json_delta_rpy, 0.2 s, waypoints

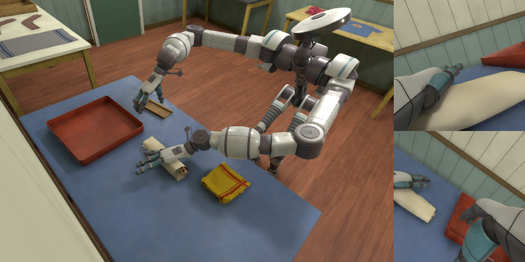R 829 -428 129, 8 0 -100, 100 -1 8, 119, tips 21 -14 152, 30 130 154, 6 131 154. L 990 -183 -15, 41 -31 -86, -89 8 -45, 36, tips 75 -127 91, 38 -177 120, 6 -190 126. Base. Camera 1374 351 877, -55 -46 -70, -69 72 8

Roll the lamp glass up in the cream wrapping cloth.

{"right": {"position": {"x": 1.0, "y": -0.1, "z": -0.9}, "rotation": {"roll": 0.0, "pitch": 0.1, "yaw": 0.0}, "thumb": {"thumb_x": 0.0, "thumb_y": 0.2, "thumb_z": -0.2}, "index": {"index_x": -0.1, "index_y": -0.8, "index_z": 0.2}, "middle": {"middle_x": 0.0, "middle_y": 0.2, "middle_z": 0.0}}, "left": {"position": {"x": 31.0, "y": -5.6, "z": -2.9}, "rotation": {"roll": -0.2, "pitch": -0.7, "yaw": -1.0}, "grip": 0.29, "thumb": {"thumb_x": -2.9, "thumb_y": -1.0, "thumb_z": 0.1}, "middle": {"middle_x": 0.0, "middle_y": 0.7, "middle_z": -0.1}}}
